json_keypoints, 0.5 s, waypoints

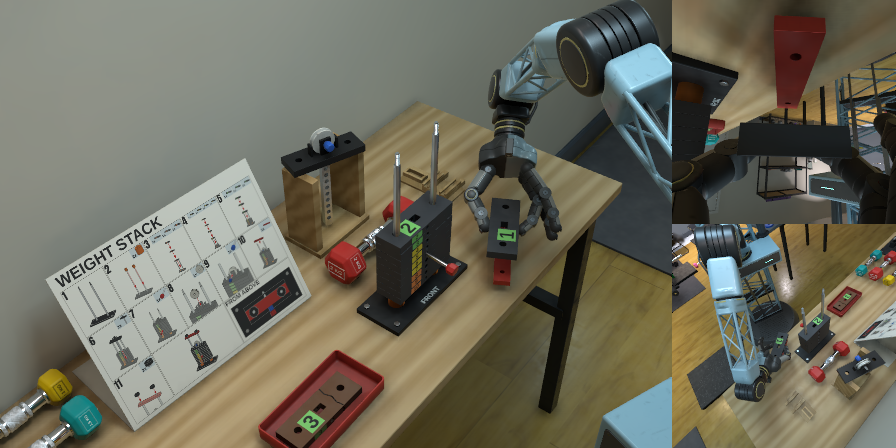R 683 -25 100, -65 53 -55, -64 -77 1, 47, tips 0 -35 175, 30 95 176, 0 36 177, -30 96 176. Camera -248 825 1186, 67 -35 -66, -49 -87 -4
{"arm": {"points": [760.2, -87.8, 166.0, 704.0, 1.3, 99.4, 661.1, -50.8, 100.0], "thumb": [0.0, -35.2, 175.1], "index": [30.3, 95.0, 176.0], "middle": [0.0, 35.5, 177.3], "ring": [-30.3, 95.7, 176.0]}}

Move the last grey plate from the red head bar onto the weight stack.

{"arm": {"points": [758.7, -79.1, 283.0, 709.7, 12.0, 216.6, 670.7, -23.8, 217.4], "thumb": [0.0, -4.7, 164.4], "index": [30.3, 94.7, 176.1], "middle": [0.0, -8.8, 159.2], "ring": [-30.3, 94.4, 176.7]}}
